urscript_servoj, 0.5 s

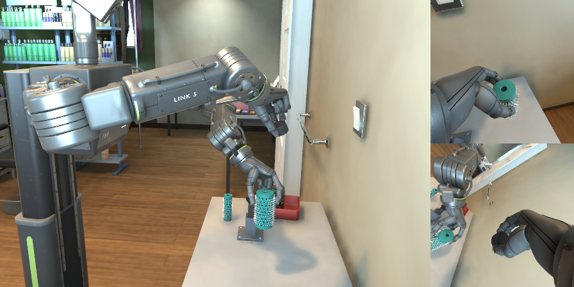R joints 96 58 -82 92 124 -49 -56, 586 -178 402, 40 25 -88, 18 92 35, 24, tips 11 21 104, 20 56 105, 4 59 105, -9 36 47, -18 35 43. L joints 79 13 -95 93 34 -63 119, 566 -107 199, 12 -51 -85, -97 -23 0, 45, tips 13 -9 104, 21 -67 105, 6 -67 106, -8 -34 48, -18 -34 43. Torso joints 783. Base. Camera 600 -982 573, -18 95 -25, 98 18 1
servoj([1.6723, 1.0049, -1.4354, 1.6057, 2.1572, -0.8558, -0.9780]) # right
rq_move(179) # right
set_thumb([0.011, 0.021, 0.104]) # right
set_index([0.020, 0.056, 0.105]) # right
set_middle([0.004, 0.059, 0.105]) # right
set_ring([-0.009, 0.036, 0.047]) # right
set_little([-0.018, 0.035, 0.043]) # right
servoj([1.3862, 0.2295, -1.6576, 1.6209, 0.5953, -1.1037, 2.0763]) # left
rq_move(113) # left
set_thumb([0.013, -0.009, 0.104]) # left
set_index([0.021, -0.067, 0.105]) # left
set_middle([0.006, -0.067, 0.106]) # left
set_ring([-0.008, -0.034, 0.048]) # left
set_little([-0.018, -0.034, 0.043]) # left
set_torso([0.783])
set_base([0.000, 0.000, 0.0000])

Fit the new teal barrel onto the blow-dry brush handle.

servoj([1.6777, 1.0044, -1.4397, 1.6061, 2.1584, -0.8554, -0.9763]) # right
rq_move(226) # right
set_thumb([0.012, 0.040, 0.098]) # right
set_index([0.019, 0.050, 0.103]) # right
set_middle([0.004, 0.046, 0.100]) # right
servoj([1.5912, 0.4460, -1.5516, 1.8820, 0.8457, -1.2337, 1.9896]) # left
rq_move(160) # left
set_thumb([0.015, -0.040, 0.097]) # left
set_index([0.019, -0.051, 0.102]) # left
set_middle([0.005, -0.050, 0.101]) # left
set_ring([-0.009, -0.035, 0.047]) # left
set_little([-0.018, -0.035, 0.042]) # left
